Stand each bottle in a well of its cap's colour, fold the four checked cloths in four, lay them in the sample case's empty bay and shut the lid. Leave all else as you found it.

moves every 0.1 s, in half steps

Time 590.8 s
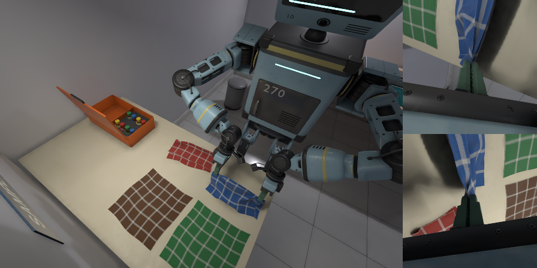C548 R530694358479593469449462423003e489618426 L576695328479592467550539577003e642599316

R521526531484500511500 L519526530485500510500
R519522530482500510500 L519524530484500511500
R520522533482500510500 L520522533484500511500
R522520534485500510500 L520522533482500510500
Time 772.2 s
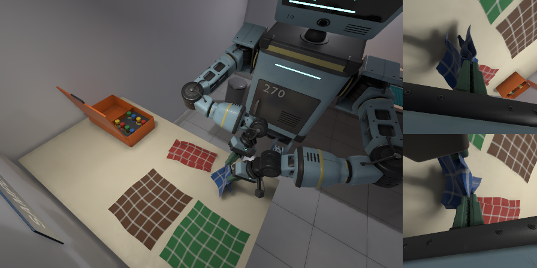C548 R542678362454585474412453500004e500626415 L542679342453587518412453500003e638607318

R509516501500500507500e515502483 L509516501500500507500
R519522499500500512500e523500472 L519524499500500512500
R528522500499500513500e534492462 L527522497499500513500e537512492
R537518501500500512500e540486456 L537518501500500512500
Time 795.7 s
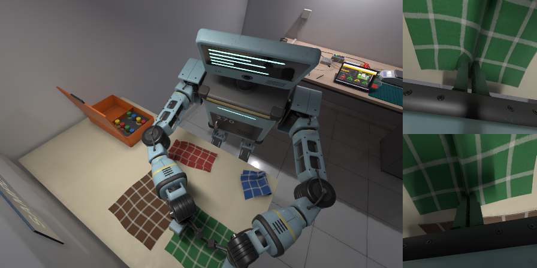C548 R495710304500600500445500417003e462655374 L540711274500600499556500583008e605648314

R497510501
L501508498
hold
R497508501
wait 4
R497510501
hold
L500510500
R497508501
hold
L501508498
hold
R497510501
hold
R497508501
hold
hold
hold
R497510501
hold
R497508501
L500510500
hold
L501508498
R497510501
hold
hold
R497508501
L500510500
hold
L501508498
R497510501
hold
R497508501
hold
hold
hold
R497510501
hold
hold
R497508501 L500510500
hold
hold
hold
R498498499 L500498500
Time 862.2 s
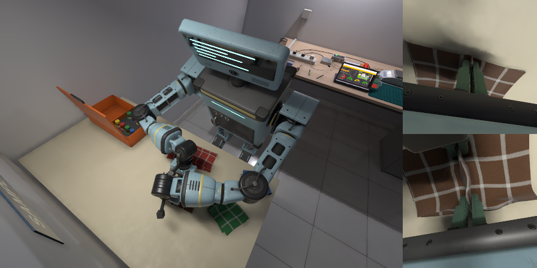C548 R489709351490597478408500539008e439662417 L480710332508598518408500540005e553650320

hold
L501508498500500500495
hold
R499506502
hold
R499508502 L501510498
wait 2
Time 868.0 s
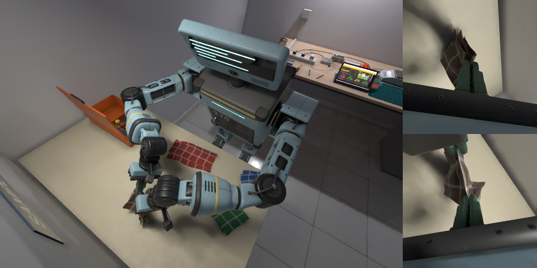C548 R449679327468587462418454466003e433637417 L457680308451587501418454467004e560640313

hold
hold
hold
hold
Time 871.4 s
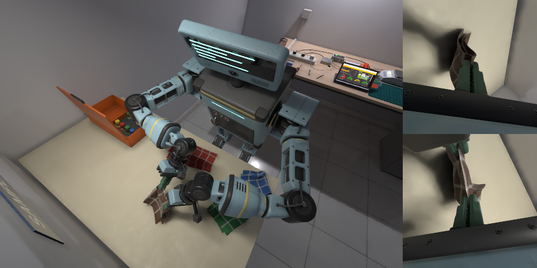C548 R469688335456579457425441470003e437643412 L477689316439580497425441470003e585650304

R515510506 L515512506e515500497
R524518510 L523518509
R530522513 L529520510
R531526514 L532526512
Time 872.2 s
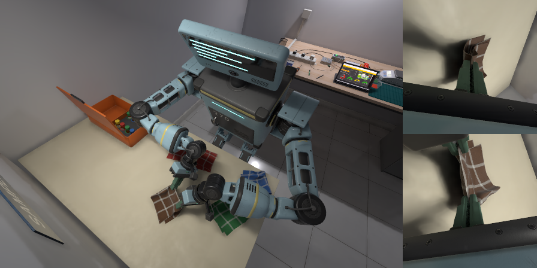C548 R481698340456579457425441469003e442650408 L488699320439579497425441470003e596655304

R528528512 L526530511
R526522511501500498500 L526522511e521504501
R524514510502500497500 L526514511502500497500
R521506508503500495500 L521506508501500494500
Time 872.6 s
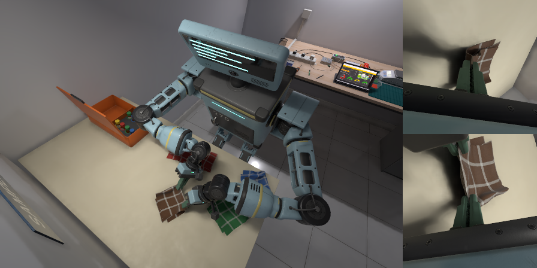C548 R487703342458580457424443469003e444654406 L495704323441581497424443469003e601656304

R517504507504500493500 L516504505502500492500
Re498496499 L508502502
L503500502
hold
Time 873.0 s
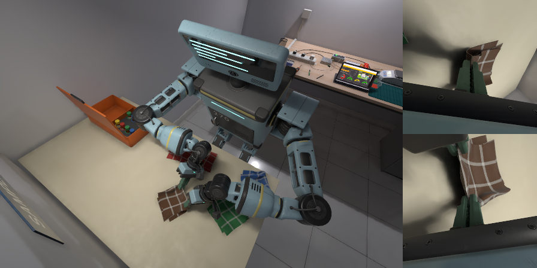C548 R489703343460582459422446468003e445654406 L496704324443582498422445469003e601656304

hold
hold
R500500500500500500527 L498500499500500500527
hold
L500500500
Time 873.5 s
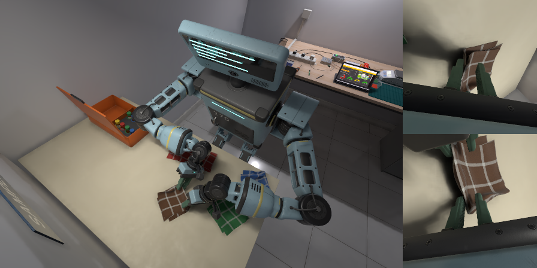C548 R489703343460582459422446468027e445654406 L496704324443582498422445469030e601656304

hold
hold
hold
R502494501501500498500 L503494502501500498500
R508482502501500494500 L509480505502500492500
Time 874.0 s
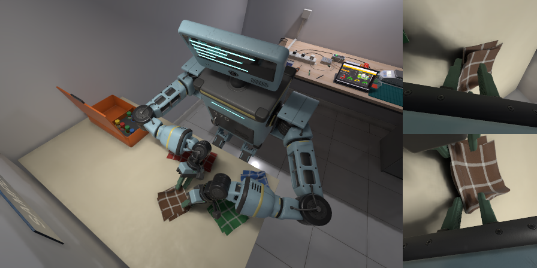C548 R489702343461582459422447468030e445654406 L497703324444583498422447469031e601656304

R516468505505500487503 L515464506505500487503
R519454507509498480500 L521454508508504479500
R517452510511492481503 L526452506504512477500
R511458513514482485500 L525456505499522478500
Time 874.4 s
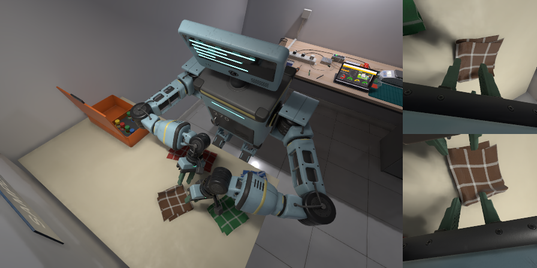C548 R493693345473589463417459461036e443651407 L502693325457590504413459472034e599649302

R504466516513474489503 L522466502497530482505
R498470520514472492500 L519470499496534484500
R494474522514470492503 L520474498496534484503e489466496
R492478521515470490500 L521476496496532484500
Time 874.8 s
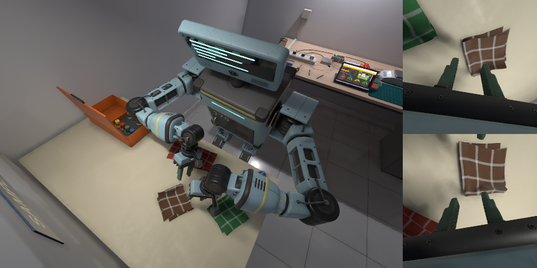C548 R492686350487594468426470440042e438646411 L506687325470595510405470496042e597642301

R491484520515472490503 L523482497494532483503
R492488518514472492500 L523488497494532483500
R492494518513470494500 L524494495495534485500
R491498516513470498500 L524496495494534490500
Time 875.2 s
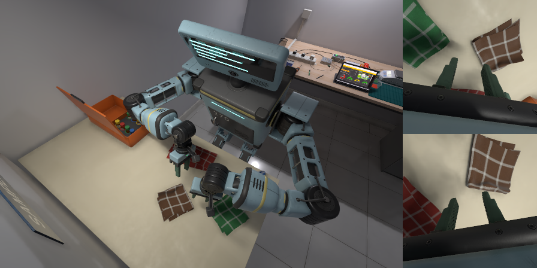C548 R490684354498597477440480422045e434645416 L511684324484598512404482522045e594638301

R492502514511468502500e492488509 L525500496494534494500
R491500511508468502500 L526500495493536496500
R493500512507468504503 L526500495493536496503
R492500514507468504500 L526500495493536496500
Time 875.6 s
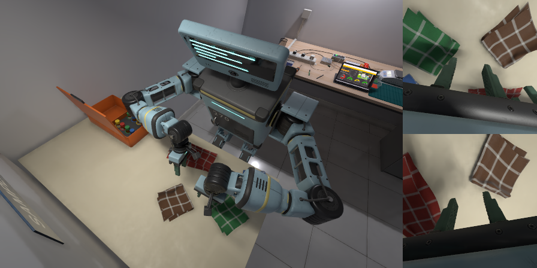C548 R489684356501598482458484411047e433643418 L516684323490599511411486544048e596637301

R492502514510468503500 L528500496494536499500
R491500511510468503500 L529500494494536499500
R491500511508468502500 L529502494493536496500
R491500511508468502500 L531502495493536496500
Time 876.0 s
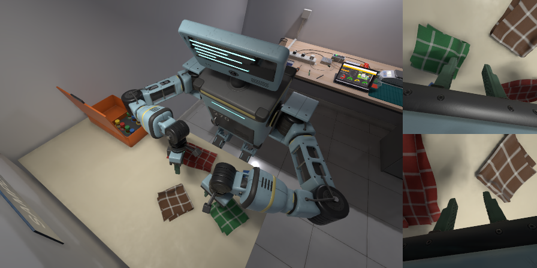C548 R487684359502599489485489402048e432642419 L523685322495600508429491570048e600636301

R491500511510468503500 L531500495494536499500
R492500509510468503500 L532500493494536499500
R494500510508468502503 L535500492493534496503
R493500508507470504500 L534500494493534496500
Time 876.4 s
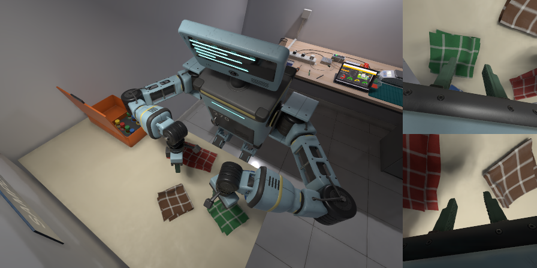C548 R485684361502600496509496401051e432641419 L530684321498600504450496587051e605636300

R493500508507472504500 L531500495495532497500
R494500506506476501500 L526500495495528497500e521490501
R495500504504482500500 L522500494497520498500
R495500504503486502500 L515500497498516499500
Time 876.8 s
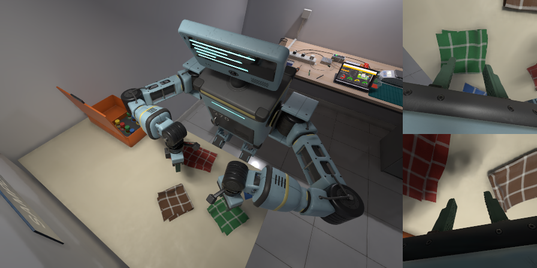C548 R484684362501600500525499403051e432640419 L535684320500600501466499594051e609634301

R498500503503490502500 L510500499498510499500
R500500500
hold
hold
hold
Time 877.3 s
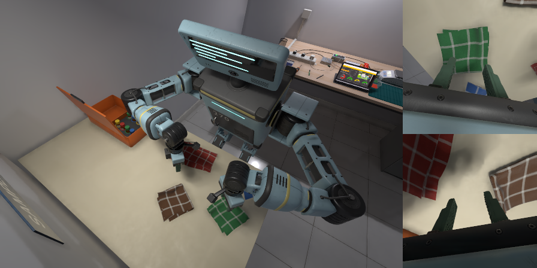C548 R484684362500600501529501404051e432640418 L537684320500600500470500596051e610634301

R500492500e501496503 L500492500e502502501
R498478499e505492503 L500478500499500502500e500502504
R498462499497500501500e509482505 L498462499e500490507
R500450500e510474506 L500450500e499478509
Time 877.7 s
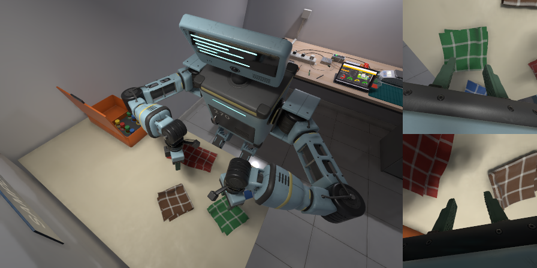C548 R484679362500600500529500404051e433638419 L536679320500600499470500596051e611633302

R500440500499500502500e511464504 L498440499499500502500e498468511
R500444500e511460504 L500444500e500466512
R501452498e512460507 L500454500e500464512
R500458500499500502500e513460510 L500458500498500499500e502462513
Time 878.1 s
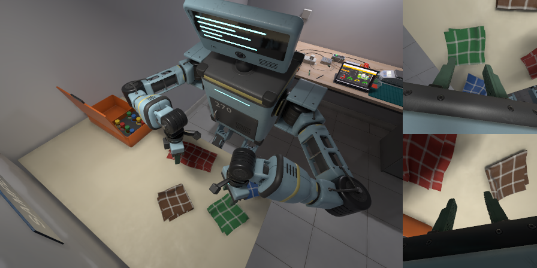C548 R483668362499600500529500404051e436629420 L536668319499600499470501596051e611626304

R500456500e513456513 L500454500e503458515
R502454501e515454514 L500454500e504456516
R502458501e516456516 L500460500499500502500e505458519
R500462500e518458517 L502462501e507460520
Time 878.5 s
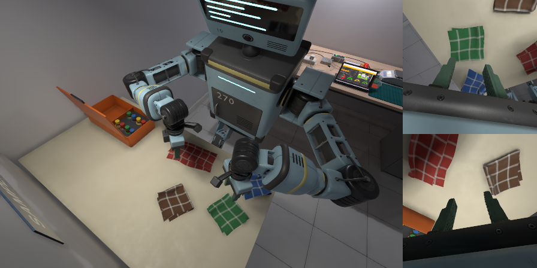C548 R484658362498600499529500404051e439619423 L536658319499600498470502596051e611616307

R500466500e521462519 L502464501e505462524
R500472500501500498500e526466520 L499472502501500498500e503464527
R502484501e529472522 L499484502504500498500e502470529
R502500501504500498500e521494515 L500502500504500498500e499492521
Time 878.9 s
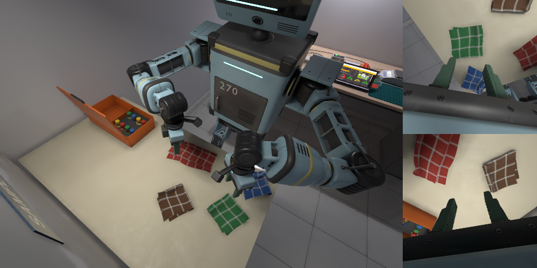C548 R484650362499600500529500404051e444611427 L536651320499600499471501596051e612609313

R500510500e510510503 L502510501504500498500
L502510501
hold
hold
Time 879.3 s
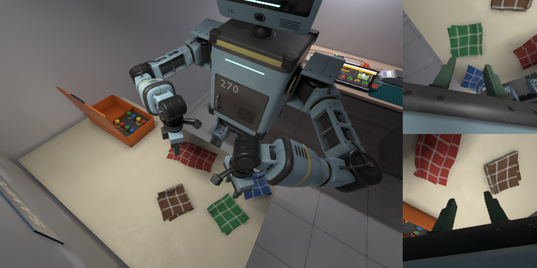C548 R484652362500600501529501404051e446613427 L536652319500600500471500596051e612610314

R501496503
B498498501
B494492504
B489484507
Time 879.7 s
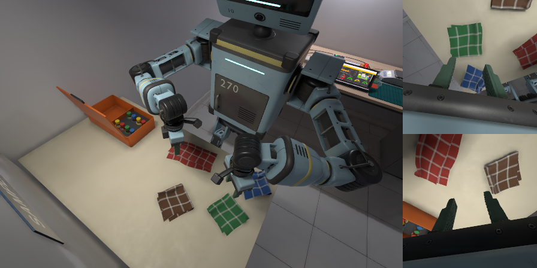C548 R484652363500600501529501404051e445613428 L537653320500600501470499595051e612610316

B484477510
B479472512
B477469513
B476468514
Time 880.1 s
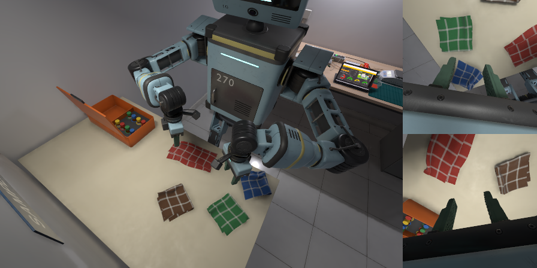C548 R482652375500600501532501405051e442613438 L537652334500600500467500594051e612609331

B477468513
B479471512
B483476510
B488483508
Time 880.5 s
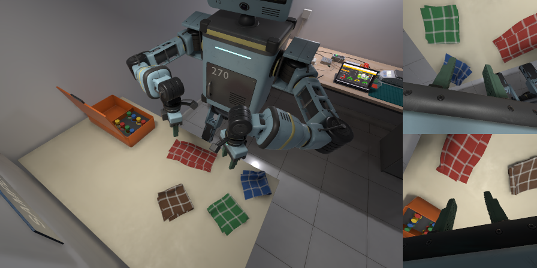C548 R480652387500600501536501407051e437613448 L536652349500600500463500593051e611609348

B493491504
hold
hold
hold
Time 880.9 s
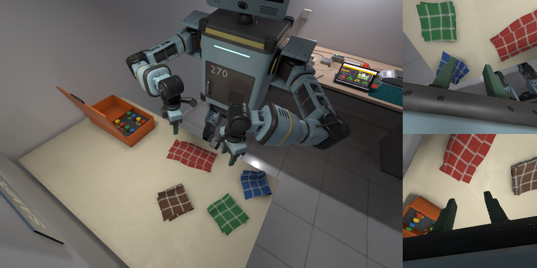C548 R480652389500600501537501407051e436613450 L536652351500600500463500593051e611609351

hold
hold
hold
hold
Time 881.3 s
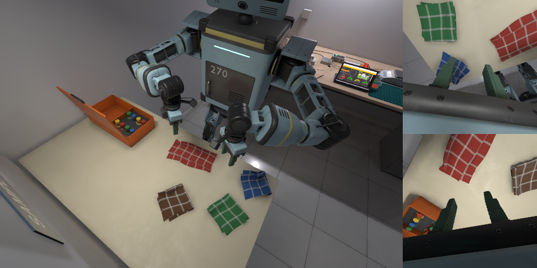C548 R480652389500600501537501407051e436613450 L536652351500600500463500593051e611609351

hold
R500506500500496500500 L502500501500504504500
R497514501500492500500e495494504 L503500502498508511497
R496524502500488500500 L505500503498512520500
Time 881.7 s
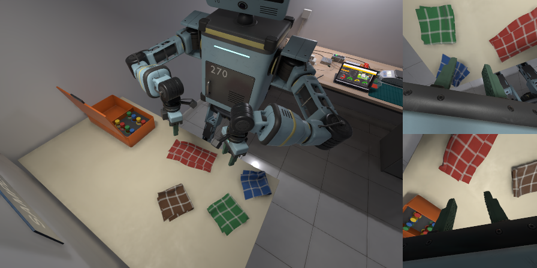C548 R479654389500600501540501408051e436612451 L536652351495600500467499594048e614610351

R496528502500484500500 L507498504497518524500
R498536503500482500500 L509498505498520527500
R496536502500480500497 L506498506500520528496
R496538502500480500500 L506498506499520530500
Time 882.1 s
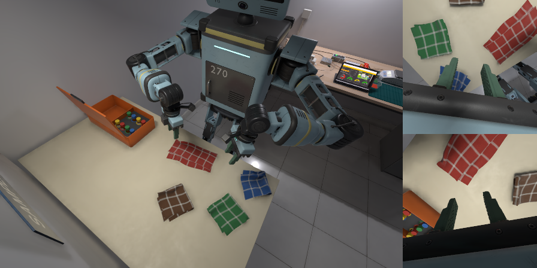C548 R479662390499600501553501415048e435615452 L538652352475597501482494598044e625612354

R495536501500480500500 L506498506497520528500
R495536501500480500500 L508498507497520528500
R496538502501480498500 L505498508497520528495
R496538502500482500500 L505496508498520527500
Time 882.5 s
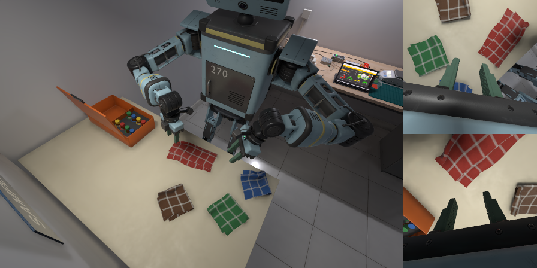C548 R478670390500600501565501424048e435618454 L539651354455589504498495600039e638613358

R497538501498482499500 L504496509500522528500
R499540502498480499500 L504496509499522530500
R497538501500480500500 L504498509499520530496
R497538501500480500500 L501496510497520528500
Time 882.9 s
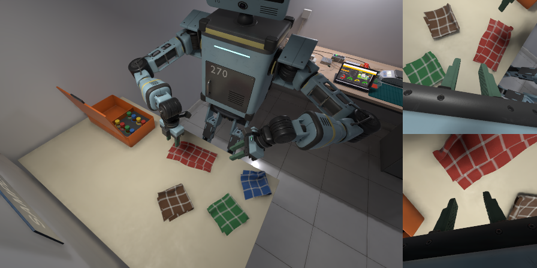C548 R477678390500600500575501434048e436622455 L540650356438578512515497599035e648613364

R499540502500480500497 L501496510500520528500
R496540502500482500500 L501496510504518528500
R497538501500482500500 L502496513509516528500
R499540502500480500500 L502496513511516529500
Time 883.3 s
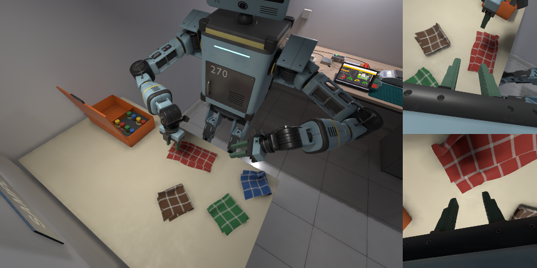C548 R477687390500600501584501446045e437625456 L540649358425562523528498596035e654614368

R500540500500480500500 L500494512511516529500
R500538500500480500500 L502494513513516529500
R500540500500482500500 L503494511513516529500
R500540500498482499500 L503494511512516530500
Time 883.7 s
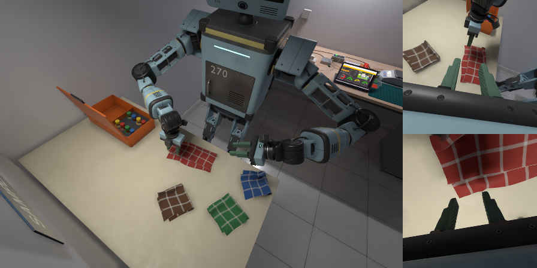C548 R477696390500600500591501459045e438628456 L540648360418542537540497592035e656618370

R500538500498482499500 L502496513512516530500
R499538502500484500500 L502496513512514528500e492526505
R500538500500488500500 L504494509510514527500
R500532500500492500500 L505494508509512524500
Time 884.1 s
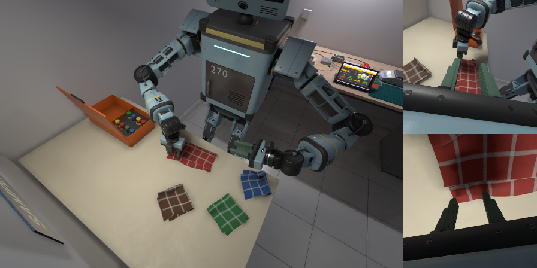C548 R476704390500600500595500469045e440632456 L541647363416521549550499587035e655624372

R502526501 L503498506509510519500
R500520500 L501496505507508516500
R500514500 L500498504503506511500
R500506500 L501500503501504505500
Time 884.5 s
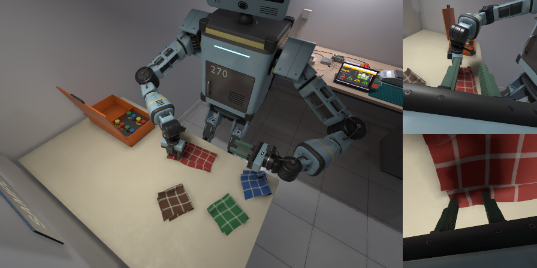C548 R477708390500600500595500469045e441634456 L541647364417511554555500584035e653629373

hold
hold
hold
R500504500
R500510500
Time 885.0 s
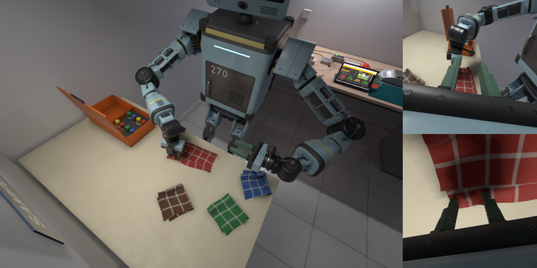C548 R477709390500600500595500469045e441634456 L542647364417510555555500584035e652629373

R500512500
R500508500
R500508500
hold
hold
